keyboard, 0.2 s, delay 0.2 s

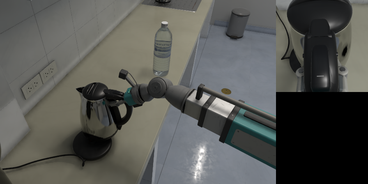R -88 589 625, -84 50 20, 23 0 97, 22. Camera 797, 0 66 75, 100 0 0

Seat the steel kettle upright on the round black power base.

> a11 s18 e2 x22
